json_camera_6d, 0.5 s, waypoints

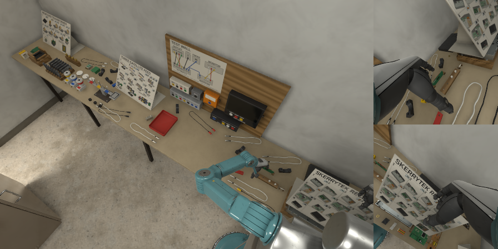R 805 349 977, -17 72 67, 53 -50 68, 45, tips 14 11 127, 19 86 128, 5 55 112. L 441 286 1280, 13 71 69, -87 42 -27, 72, tips 15 12 123, 15 -106 124, 6 -43 74. Base. Camera 1418, 1 -54 -84
{"right": {"position": [0.805, 0.349, 0.977], "rotation": [-0.829, -0.470, 0.303, 0.534, -0.504, 0.679], "gripper": 0.045, "thumb": [0.014, 0.011, 0.127], "index": [0.019, 0.086, 0.128], "middle": [0.005, 0.055, 0.112]}, "left": {"position": [0.441, 0.286, 1.280], "rotation": [0.480, 0.564, -0.672, -0.867, 0.419, -0.268], "gripper": 0.072, "thumb": [0.015, 0.012, 0.123], "index": [0.015, -0.106, 0.124], "middle": [0.006, -0.043, 0.074]}, "base": [0.000, 0.000, 0.000]}

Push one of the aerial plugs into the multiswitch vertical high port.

{"right": {"position": [0.805, 0.349, 0.977], "rotation": [-0.829, -0.470, 0.302, 0.534, -0.504, 0.679], "gripper": 0.072, "thumb": [0.016, -0.012, 0.123], "index": [0.015, 0.106, 0.124], "middle": [0.006, 0.044, 0.074]}, "left": {"position": [0.441, 0.286, 1.280], "rotation": [0.480, 0.564, -0.672, -0.867, 0.419, -0.268], "gripper": 0.072, "thumb": [0.015, 0.013, 0.123], "index": [0.015, -0.105, 0.124], "middle": [0.006, -0.043, 0.074]}, "base": [0.000, 0.000, 0.000]}
